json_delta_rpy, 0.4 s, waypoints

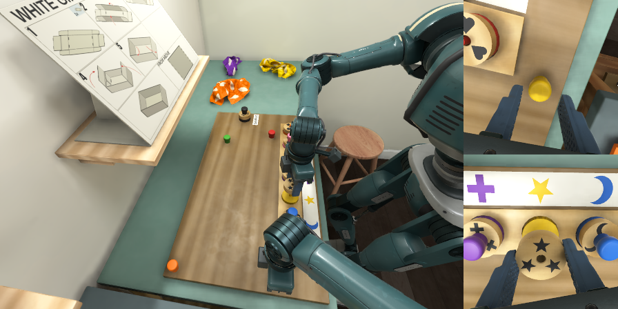R 400 78 92, 1 2 -100, -24 97 2, 49. L 442 323 69, 1 0 -100, -1 100 0, 41. Base. Camera 482 496 658, 15 -67 -73, -99 -16 -6

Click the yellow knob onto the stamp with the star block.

{"right": {"position": {"x": 0.2, "y": -0.2, "z": -21.7}, "grip": 0.36}, "left": {"position": {"x": -0.5, "y": 0.0, "z": -27.4}}, "base": {"forward": 0.1, "left": 0.1, "turn_left": 0.0}}
